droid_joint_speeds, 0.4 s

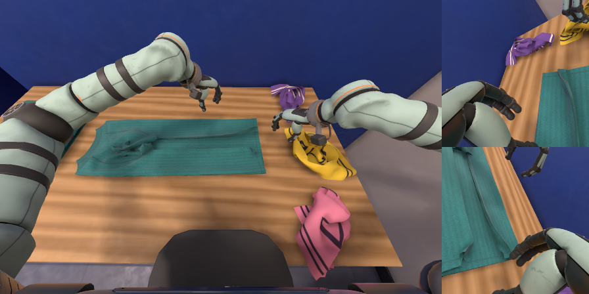R joints 57 79 -47 129 87 -68 50, 451 -195 953, 0 0 -100, 80 59 0, 45, tips 12 11 104, 18 68 105, 3 68 105. L joints 78 44 -52 99 91 -84 49, 545 34 988, -1 1 -100, -72 69 1, 42, tips 12 -12 104, 18 -67 105, 3 -67 105. Torso joints 224. Base. Head 0 48. Camera 148 -1 1335, 55 0 -83, 0 -100 0

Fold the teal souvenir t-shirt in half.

[-0.18, -0.16, -0.09, 0.14, -0.34, 0.05, 0.08, 0.44, 0.000, 0.000, 0.000, 0.000, 0.000, 0.000, 0.000, 0.000, 0.000, 0.12, -0.63, -0.14, -0.72, -0.28, 0.21, -0.23, 0.43, 0.000, 0.004, 0.000, 0.000, -0.002, 0.000, 0.000, -0.002, 0.000, 0.000, 0.000, 0.000, 0.000, 0.00, 0.00]
